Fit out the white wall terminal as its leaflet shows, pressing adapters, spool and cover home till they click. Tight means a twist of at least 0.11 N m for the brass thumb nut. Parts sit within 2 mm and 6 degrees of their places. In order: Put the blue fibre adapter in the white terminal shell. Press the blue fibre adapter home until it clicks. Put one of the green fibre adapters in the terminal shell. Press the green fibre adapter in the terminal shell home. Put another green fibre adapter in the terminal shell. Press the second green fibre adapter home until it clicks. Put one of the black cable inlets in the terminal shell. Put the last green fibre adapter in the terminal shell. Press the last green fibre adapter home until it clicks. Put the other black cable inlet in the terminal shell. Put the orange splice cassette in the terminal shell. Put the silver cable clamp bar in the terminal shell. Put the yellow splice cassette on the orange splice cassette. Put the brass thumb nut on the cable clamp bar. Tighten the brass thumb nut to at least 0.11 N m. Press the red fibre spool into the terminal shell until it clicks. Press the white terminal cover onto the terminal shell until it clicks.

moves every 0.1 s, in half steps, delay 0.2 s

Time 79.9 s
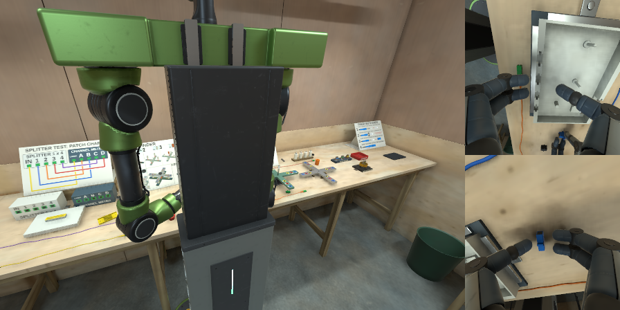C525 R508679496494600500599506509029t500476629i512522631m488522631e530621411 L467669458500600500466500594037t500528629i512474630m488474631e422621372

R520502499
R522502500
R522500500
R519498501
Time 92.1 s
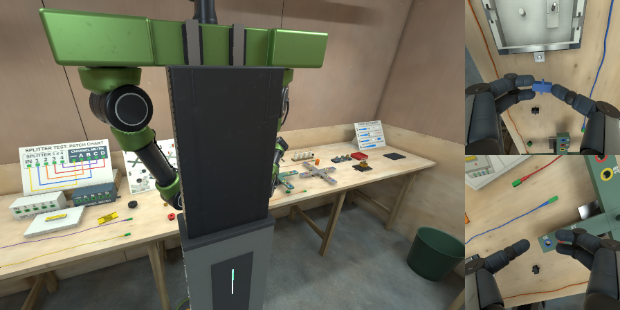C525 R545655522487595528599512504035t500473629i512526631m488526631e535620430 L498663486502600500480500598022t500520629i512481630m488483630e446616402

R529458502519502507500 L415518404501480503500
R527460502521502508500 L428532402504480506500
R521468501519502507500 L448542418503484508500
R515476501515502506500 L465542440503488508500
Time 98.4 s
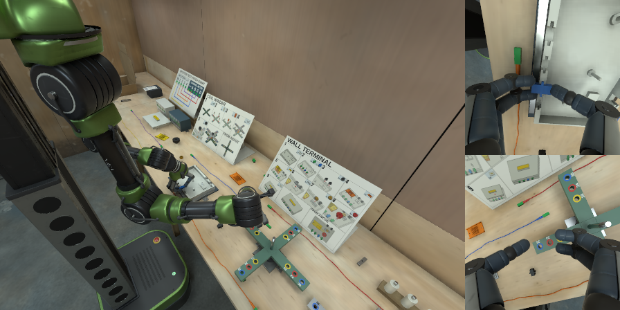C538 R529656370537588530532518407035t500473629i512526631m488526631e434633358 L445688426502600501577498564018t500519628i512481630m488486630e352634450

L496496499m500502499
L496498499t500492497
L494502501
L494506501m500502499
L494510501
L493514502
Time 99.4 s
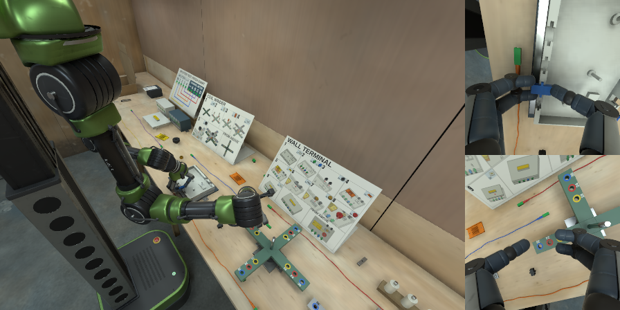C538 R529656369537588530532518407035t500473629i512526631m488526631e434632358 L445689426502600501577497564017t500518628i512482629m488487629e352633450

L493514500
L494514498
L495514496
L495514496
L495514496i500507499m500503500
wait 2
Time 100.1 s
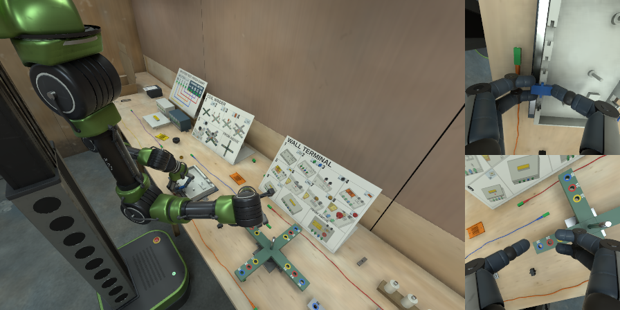C538 R529656370537588530532518407035t500473629i512526631m488526631e434633358 L445689426502600501577498564017t500518628i512482629m488487628e352633450

L497504498
L497498500
L497496500
hold
hold
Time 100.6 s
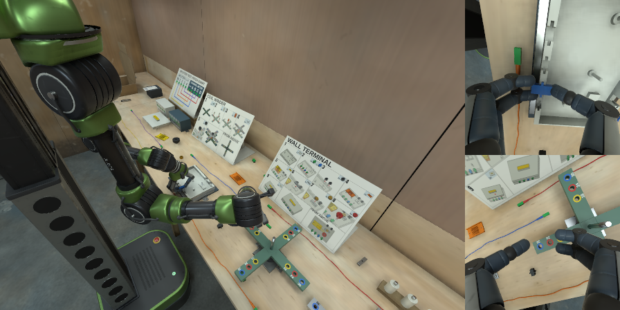C538 R529656370537588530532518407035t500473629i512526631m488526631e434633358 L445689426502600501577498564017t500519628i512482630m488487629e352634450

hold
L497498498t500492496i500509496m500504497
L496496499
hold
L496502499
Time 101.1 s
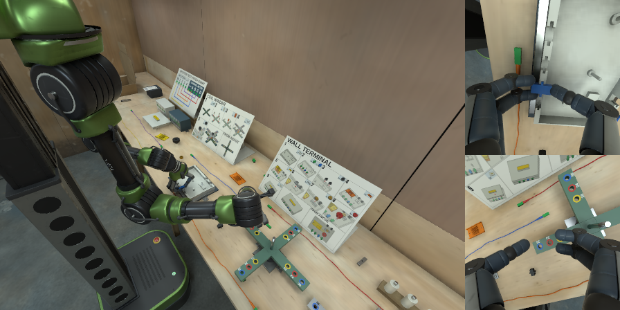C538 R529656370537588530532518407035t500473629i512526631m488526631e434633358 L445689426502600501577498564017t500518628i512481630m488487629e352634450

L494506501
L493510500
L492516501m500502500
L492522501
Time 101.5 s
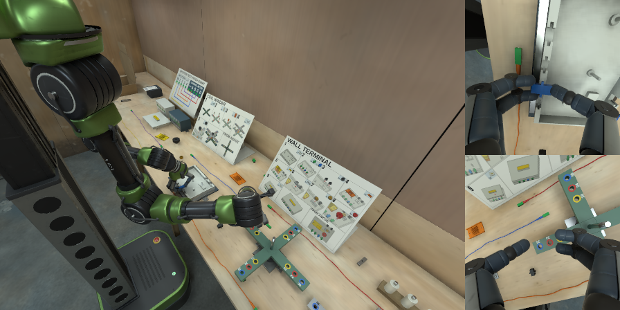C538 R529656370537588530532518407035t500473629i512526631m488526631e434633358 L445688426502600501577498564017t500518628i512482630m488488628e352633450

hold
hold
Li500507499
hold
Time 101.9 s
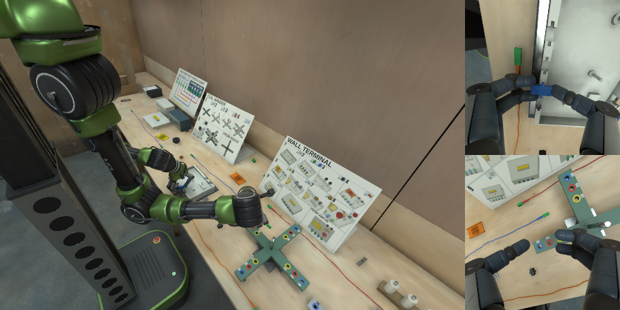C538 R529656369537588530532518407035t500473629i512526631m488526631e434632358 L445689426503600501577497564016t500519627i512482629m488488627e352633450

hold
L494516501
L496516499
L495518496
hold
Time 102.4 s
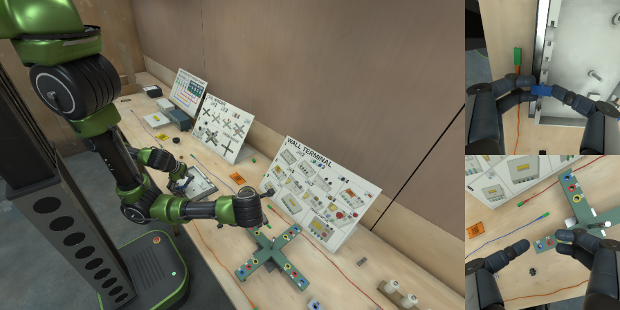C538 R529656370537588530532518407035t500473629i512526631m488526631e434633358 L445689426502600501577498564016t500518627i512482629m488488627e352633450

hold
hold
L497506498
L496496499
hold
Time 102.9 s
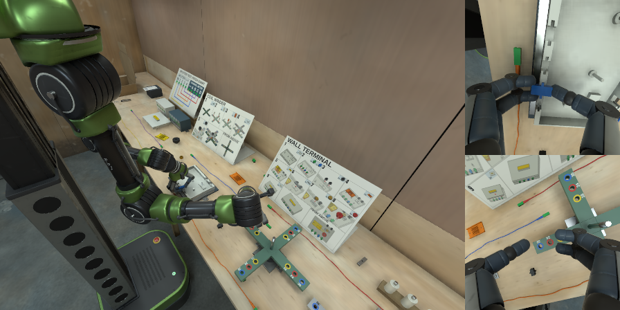C538 R529656370537588530532518407035t500473629i512526631m488526631e434633358 L445689426502600501577498564016t500518627i512482629m488488627e352633450

L497498498
hold
L497500498
hold
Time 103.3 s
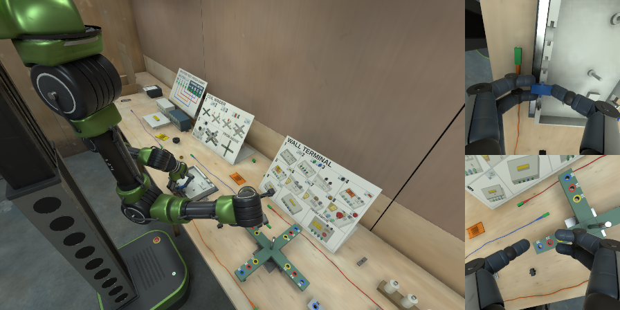C538 R529656370537588530532518407035t500473629i512526631m488526631e434633358 L445689426502600501577498564017t500518628i512482630m488488628e352634450

Li500508496m500503498
Lt500493498i500507497m500502499
L498500499t500495498i500506497m500501499
Lt500495499i500505498m500500501
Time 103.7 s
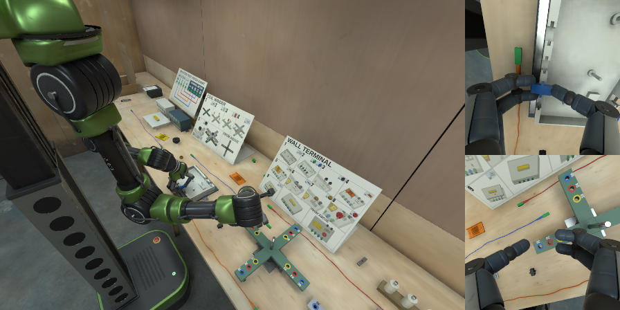C538 R529656370537588530532518407035t500473629i512526631m488526631e434633358 L445689426502600501577498564017t500519628i512482631m488488628e352634450

Lt500496499m500499501
Li500504498
hold
hold
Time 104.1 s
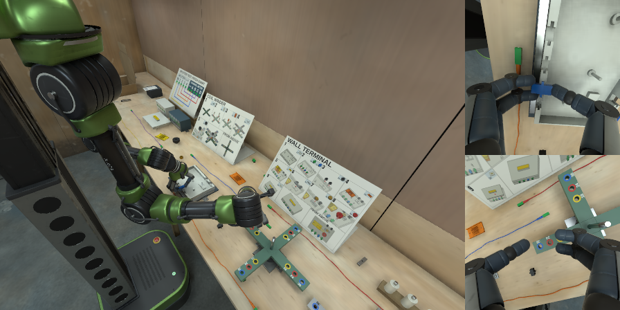C538 R529656370537588530532518407035t500473629i512526631m488526631e434633358 L445689426502600501577498564018t500519629i512482631m488488629e352634450

L497498498t500497499m500499501
L497496498
L498494499
L498492499
L498488499i500504499m500499500
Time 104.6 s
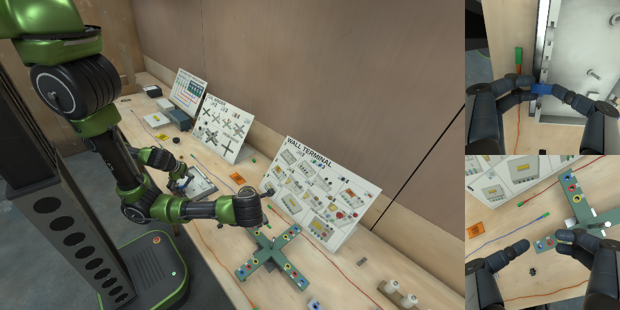C538 R529656370537588530532518407035t500473629i512526631m488526631e434633358 L445688426502600501577498564018t500520629i512481631m488487629e352634450

L497486500
L497480500
L497476500
L497470500
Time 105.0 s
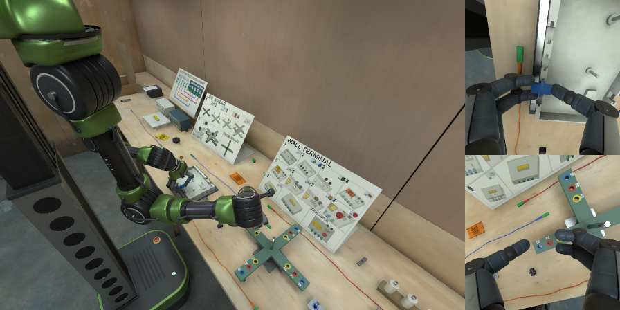C538 R529656369537588530532518407035t500473629i512526631m488526631e434633358 L445686425502600501577498564018t500519629i512481631m488487629e352634450

L497470500
L497476500
L497486500
hold
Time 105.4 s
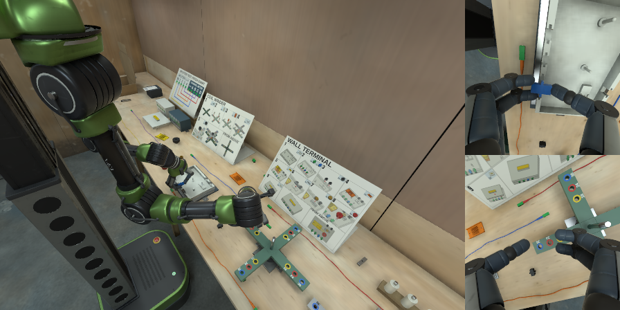C538 R529656370537588530532518407035t500473629i512526631m488526631e434633358 L445682425502600501577498564018t500519629i512481631m488487629e352634450

hold
hold
L485482516499502502500
L468466536
L444464563496500502500
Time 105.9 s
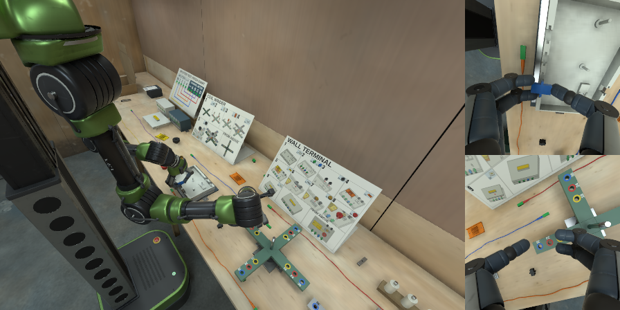C538 R529656370537588530532518407035t500473629i512526631m488526631e434633358 L445681425502600501577498564018t500519629i512481631m488487629e353634450

L423476585496500502500
L407490595
L399502597500500500500
L398526588503500500500
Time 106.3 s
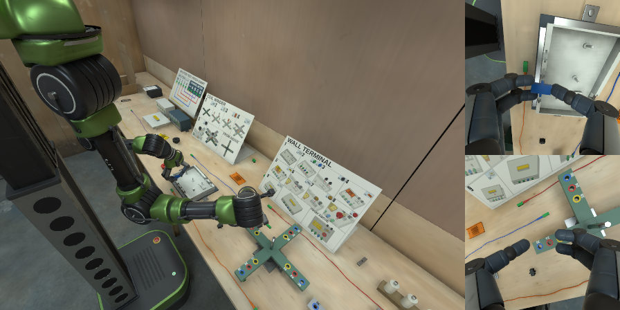C538 R529656370537588530532519407035t500473629i512526631m488526631e434633358 L436676436501600499577500563018t500519629i512481631m488487629e339632454

L406548577504500498500
L426558557505500496500
L447554540
L469538521
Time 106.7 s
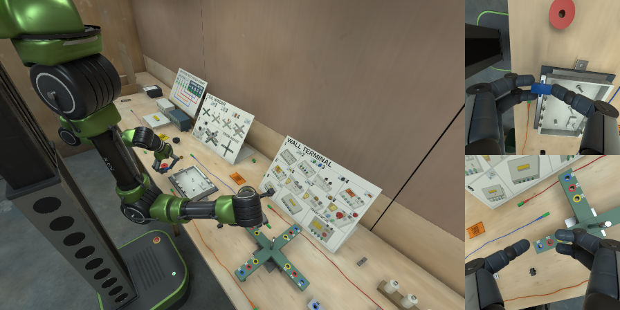C538 R529656370537588530532518407035t500473629i512526631m488526631e434633358 L421681450501600500578499563018t500519629i512481631m488487629e320627455

hold
hold
hold
L497500500
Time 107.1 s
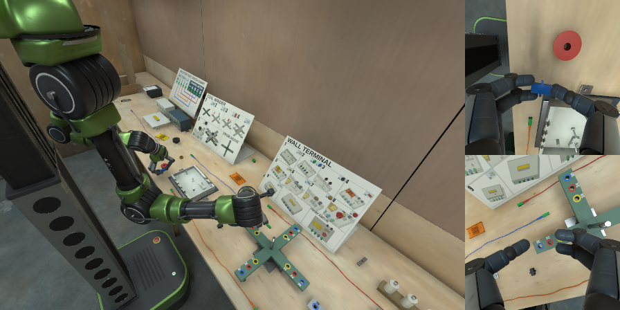C538 R529656370537588530532518407035t500473629i512526631m488526631e434633358 L416687454502600501577498563018t500519629i512481631m488487629e316625455

hold
L497508500
L497522500
L497532500
L498532499
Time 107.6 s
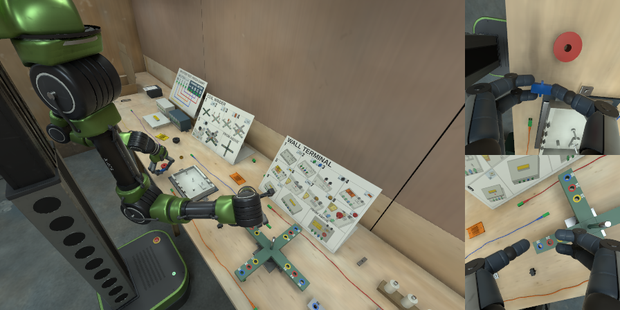C538 R529656370537588530532518407035t500473629i512526631m488526631e434633358 L416687454502600501577498563018t500519629i512481631m488487629e316625455

L498526499
L500518500
L499512502t500499499i500502499
Lt500501500i500501500
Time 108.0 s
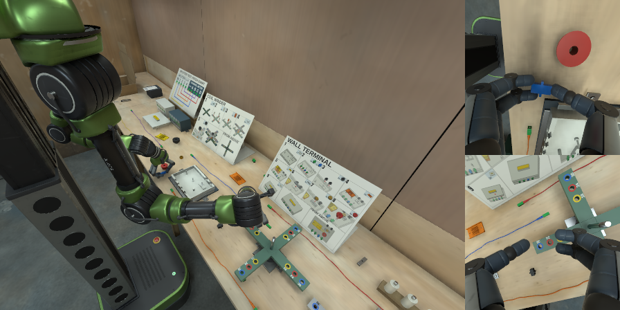C538 R529656370537588530532518407035t500473629i512526631m488526631e434633358 L415693454502600501577498563018t500519629i512481631m488487629e316625455

Lt500502500i500499500m500498500
L498500499t500503500i500497500m500497500
Lt500504500i500496500m500495500
Lt500507500i500493500m500490501
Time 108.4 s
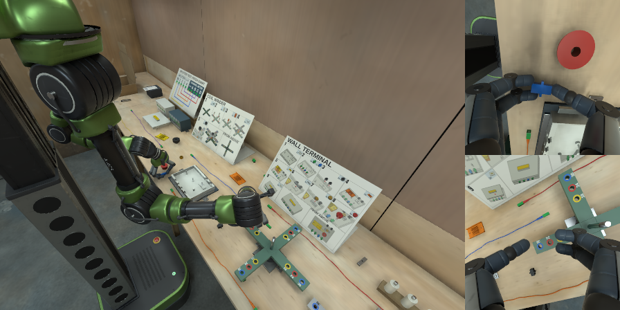C538 R529656370537588530532518407035t500473629i512526631m488526631e434633358 L415694454502600501577498563021t500521629i512480631m488486629e316626455

Li500493500m500491501
Li500493500m500493501
Lm500496501
hold
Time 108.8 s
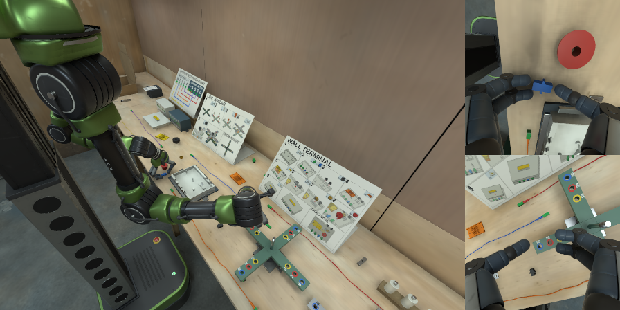C538 R529656370537588530532518407035t500473629i512526631m488526631e434633358 L416694454502600501577498563035t500528629i512474630m488477630e316626455

L497496500t500499500i500500501
L497492500t500498500i500501500m500501500
L497472500t500496499i500503499m500502499
L498442499i500503499
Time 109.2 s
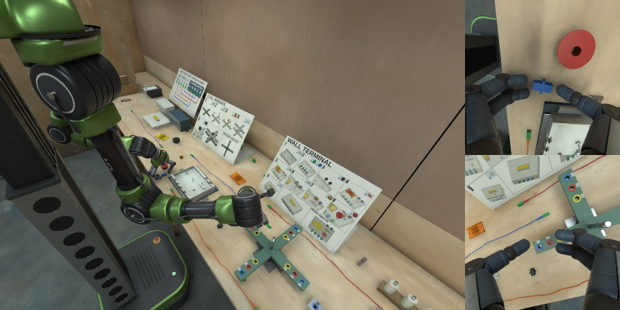C538 R529656370537588530532518407035t500473629i512526631m488526631e434633358 L415693454502600501577498563038t500528629i512471631m488475630e316625455

L498432499t500501500i500502500m500499500
L498450499t500502501m500498501
hold
hold
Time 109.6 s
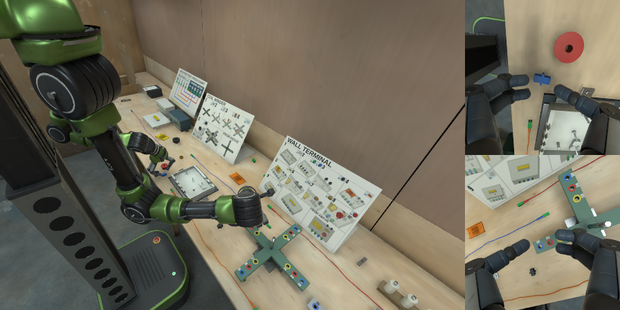C538 R529656370537588530532518407035t500473629i512526631m488526631e434633358 L416686454502600501577497563033t500525628i512474630m488476630e315625455

hold
hold
L499510502500510500500
L499524502500520500500
L496534502500524500500
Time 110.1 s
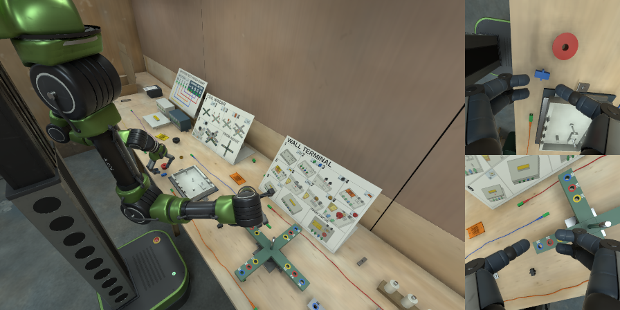C538 R529656370537588530532518407035t500473629i512526631m488526631e434633358 L415684454502600501577498563036t500527629i512474630m488474631e315625455

L497536500500522500500
L497536500
L497534500500508500500
L497530500
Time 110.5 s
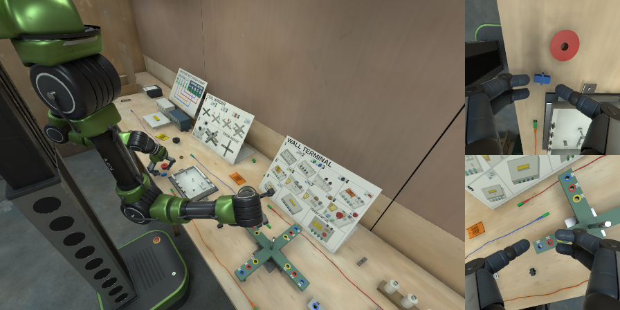C538 R529656370537588530532518407035t500473629i512526631m488526631e434633358 L415688454502600501584498554036t500527629i512474630m488474631e314625454

L498524499
hold
hold
L497504500
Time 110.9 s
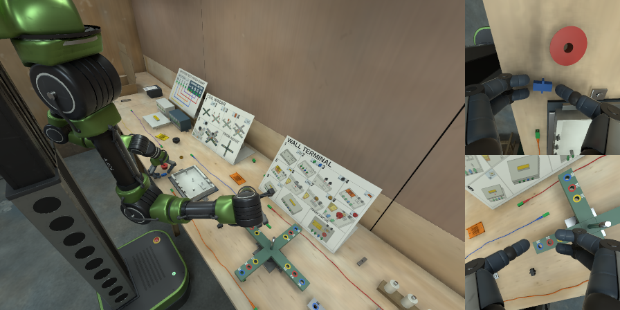C538 R529656370537588530532518407035t500473629i512526631m488526631e434633358 L415694454502600501586498551036t500527629i512474630m488474631e314625453

hold
hold
Lt500497500i500504500m500504500
Lt500496500i500505500m500505500
hold
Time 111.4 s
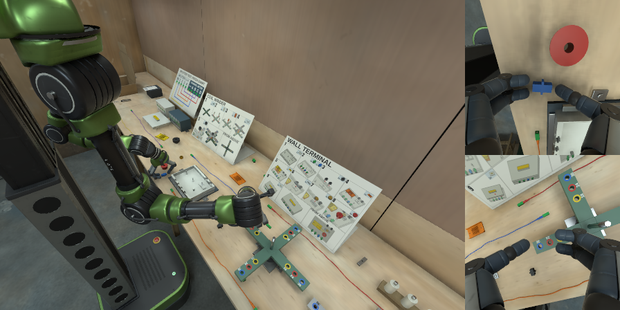C538 R529656370537588530532518407035t500473629i512526631m488526631e434633358 L415694454502600501586498551035t500526629i512475630m488475630e314625453

Lt500496500i500505500m500505500
Lt500496500i500505500m500505500
Lt500496501
Lt500501501i500499500m500499500
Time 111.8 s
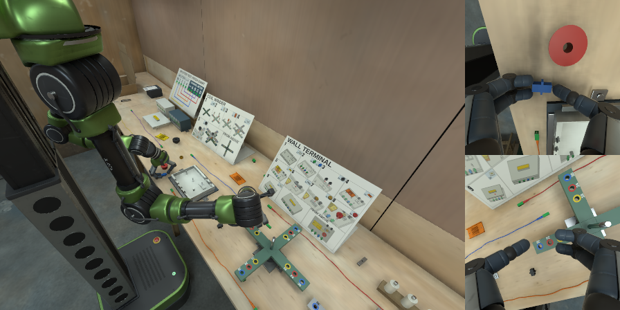C538 R529656370537588530532518407035t500473629i512526631m488526631e434633358 L416694454502600501586497551026t500523629i512480630m488480630e314625453

Lt500499500i500501500m500501500
L496502499t500499499i500501499m500501499
L496496499t500498499i500502499m500502499
L497490500
L498482499
L498476499
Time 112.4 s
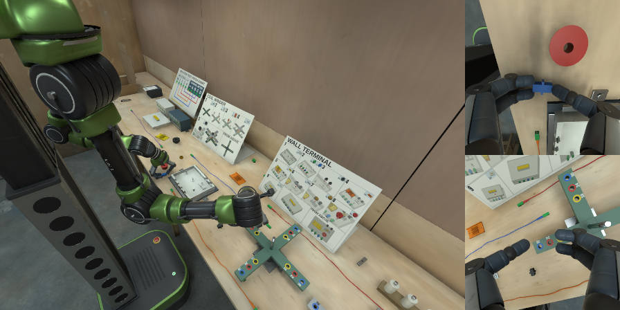C538 R529656370537588530532518407035t500473629i512526631m488526631e434633358 L415694454502600501586498551023t500521629i512481630m488481630e314625453

L498468499
L498460499
L500454500
L500450500
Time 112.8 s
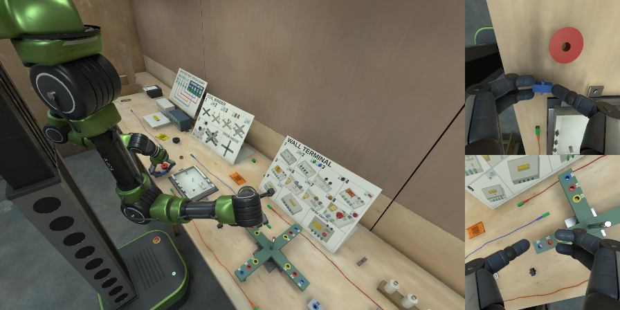C538 R529656370537588530532518407035t500473629i512526631m488526631e434633358 L415690454502600501586498551023t500521629i512481630m488481630e314624453

L499450502
L497456500
L497470500
L498484499
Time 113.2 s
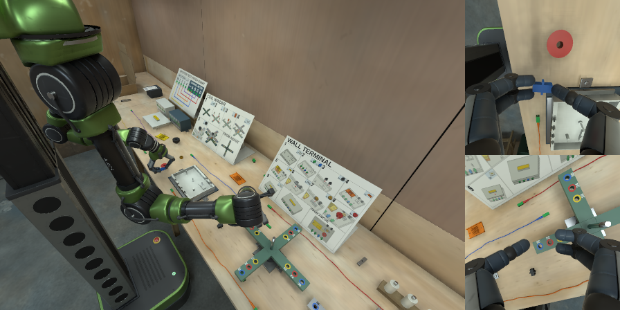C538 R529656370537588530532518407035t500473629i512526631m488526631e434633358 L415683454502600501586498551023t500521629i512481630m488481630e313624453

hold
hold
hold
L516486485500498500500
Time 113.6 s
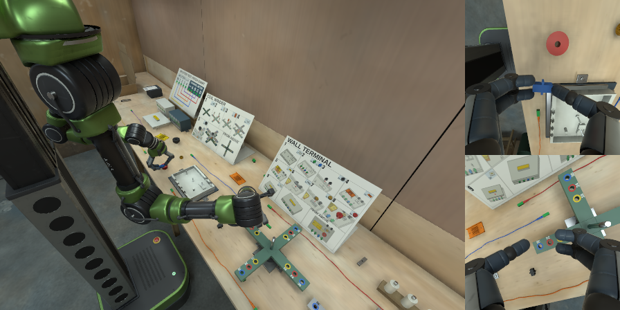C538 R529656370537588530532518407035t500473629i512526631m488526631e434633358 L415679454502600501586498551023t500521629i512481630m488481630e313624453

L536476469499496502500
L564476446499494502500
L580484428498492503500
L593494415498492503500
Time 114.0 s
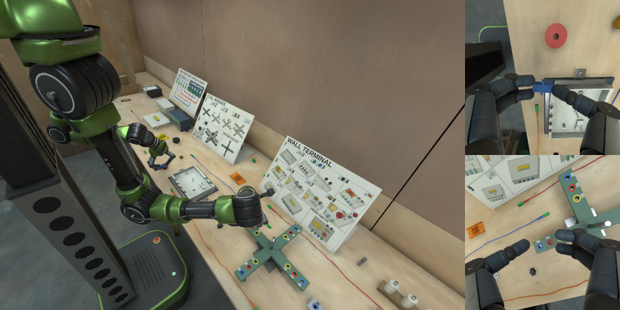C538 R529656370537588530532518407035t500473629i512526631m488526631e434633358 L419677452501600501585498552023t500521629i512481630m488481630e316626454

L597500408499492502500
L593514407500492500500
L583526410502492497500
L563538427502492497500
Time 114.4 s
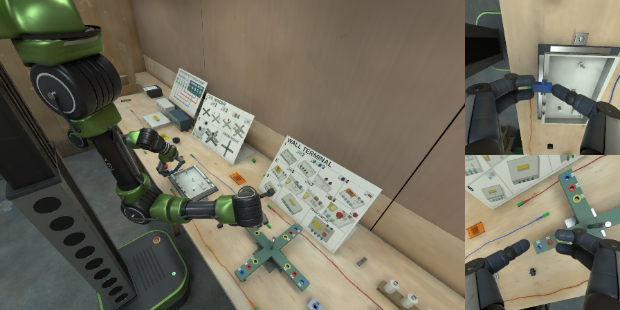C538 R529656370537588530532518407035t500473629i512526631m488526631e434633358 L434676438500600500583500556023t500521629i512481630m488481630e335632455

L542540449502494497500
L522530471
hold
hold
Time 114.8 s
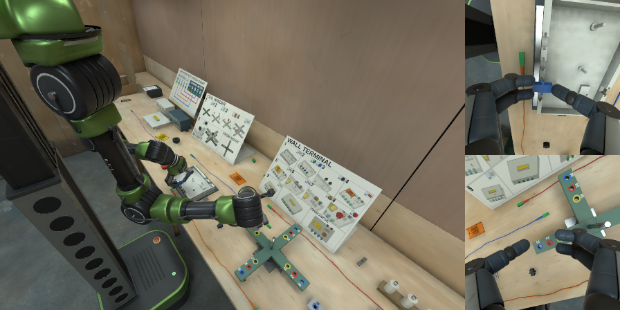C538 R529656369537588530532518407035t500473629i512526631m488526631e434633358 L445682426501600502580498559023t500521629i512481630m488481630e351633451

L497502500
hold
hold
hold
L499508502500500497500
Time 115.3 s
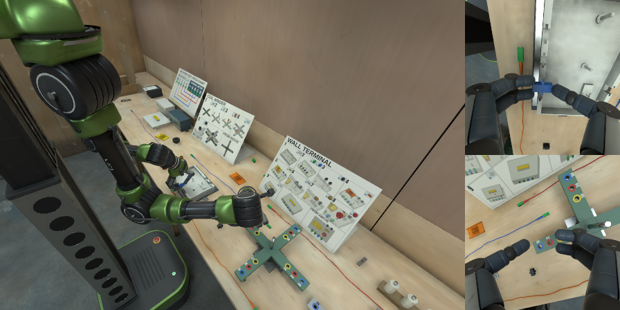C538 R529656370537588530532518407035t500473629i512526631m488526631e434633358 L445683426501600502580498560023t500521629i512481630m488481630e352634450

L500516503t500497499m500502499
L500520503i500502499
L499516502
L497512500
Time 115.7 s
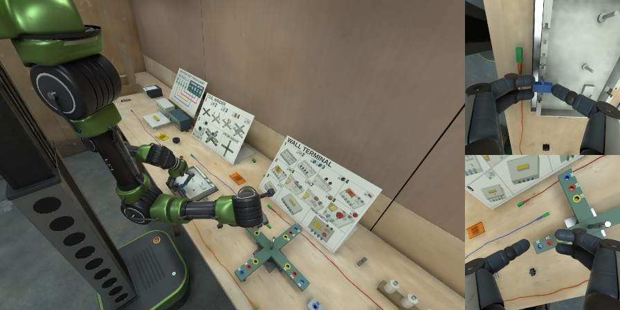C538 R529656370537588530532518407035t500473629i512526631m488526631e434633358 L446685426502600502580497560022t500521628i512481630m488482630e352633450

L497508500
Li500502500
hold
hold
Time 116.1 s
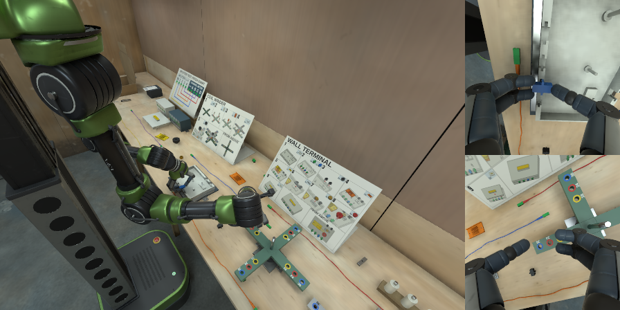C538 R529656370537588530532518407035t500473629i512526631m488526631e434633358 L446687426502600502580497560022t500521628i512482630m488482630e352633450

L496498499
L496496499
hold
L496498499
L497500498
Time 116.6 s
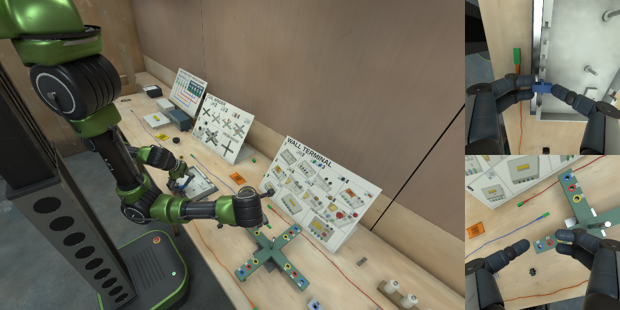C538 R529656370537588530532518407035t500473629i512526631m488526631e434633358 L445687426502600502580497560022t500520628i512482630m488482630e351633450

L497502498
L498504499
L497504500
L497504500501496498500
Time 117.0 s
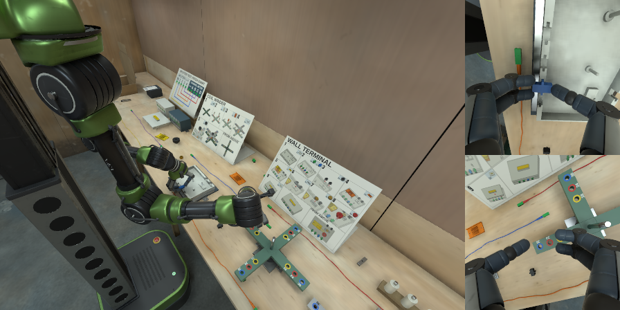C538 R529656370537588530532518407035t500473629i512526631m488526631e434633358 L445687425502600502580497560022t500520628i512482630m488482630e351633450

L497502500502494497500
L497500500500500500500
L497500500496508505500
L499500502496508505500
